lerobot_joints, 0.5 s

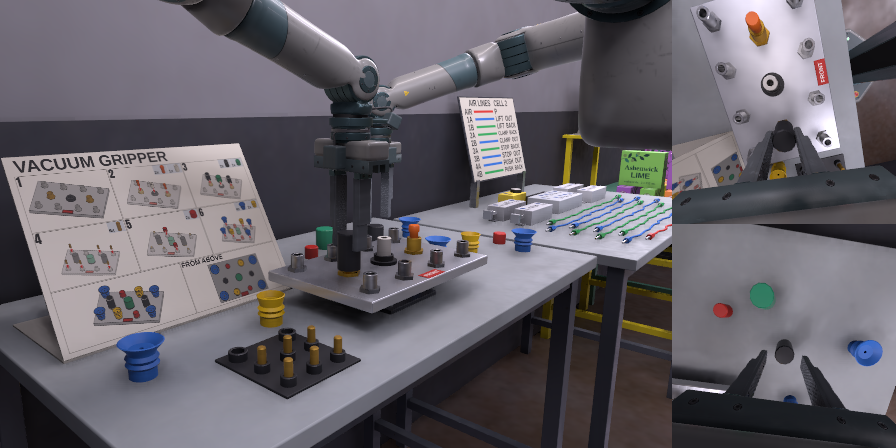R joints 86 32 -106 83 -92 72 -127, 674 -205 89, 0 0 -100, 0 -100 0, 62. L joints 95 31 -116 124 79 -68 -2, 468 125 119, 0 0 -100, -100 10 0, 38. Torso joints 819. Base. Camera -118 797 340, 66 -72 -21, -74 -68 0
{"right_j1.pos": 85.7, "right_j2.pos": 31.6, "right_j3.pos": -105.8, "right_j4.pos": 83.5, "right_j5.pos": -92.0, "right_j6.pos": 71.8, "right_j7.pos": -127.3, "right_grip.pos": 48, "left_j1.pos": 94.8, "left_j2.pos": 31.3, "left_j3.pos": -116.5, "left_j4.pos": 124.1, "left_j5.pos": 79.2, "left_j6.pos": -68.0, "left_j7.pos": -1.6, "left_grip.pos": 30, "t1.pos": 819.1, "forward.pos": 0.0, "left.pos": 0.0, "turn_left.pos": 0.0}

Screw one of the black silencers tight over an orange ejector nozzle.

{"right_j1.pos": 85.5, "right_j2.pos": 31.5, "right_j3.pos": -105.9, "right_j4.pos": 83.3, "right_j5.pos": -92.1, "right_j6.pos": 71.6, "right_j7.pos": -127.4, "right_grip.pos": 48, "left_j1.pos": 98.0, "left_j2.pos": 29.7, "left_j3.pos": -121.3, "left_j4.pos": 123.9, "left_j5.pos": 79.8, "left_j6.pos": -63.5, "left_j7.pos": -66.3, "left_grip.pos": 22, "t1.pos": 821.6, "forward.pos": 0.0, "left.pos": 0.1, "turn_left.pos": 0.0}
